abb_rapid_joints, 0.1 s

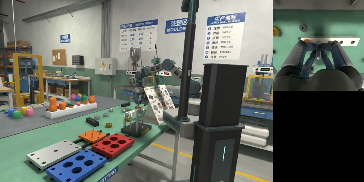R joints 30 -77 44 74 0 62 -41, 531 268 888, 0 0 -100, 4 100 0, 7, tips 0 -13 155, 13 0 156, 0 13 156, -13 0 156. Torso joints 579. Base. Camera -813 650 1207, 96 -26 -15, -25 -97 5
MoveAbsJ [30.0,-77.1,44.5,73.7,0.1,61.7,-40.9], vmax, fine, tool0;
g_MoveTo 7.4;
Set_thumb [0.0,-13.2,155.4];
Set_index [13.2,0.0,156.1];
Set_middle [0.0,13.3,155.7];
Set_ring [-13.3,0.0,155.7];
Set_torso [579.3];
Set_base [0.0,0.0,0.0];

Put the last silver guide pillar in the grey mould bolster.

MoveAbsJ [29.1,-76.3,41.6,73.1,0.2,65.1,-40.8], vmax, fine, tool0;
g_MoveTo 0.0;
Set_thumb [0.0,0.8,147.9];
Set_index [-9.3,0.0,141.6];
Set_middle [0.0,-8.2,142.2];
Set_ring [8.7,0.0,142.2];
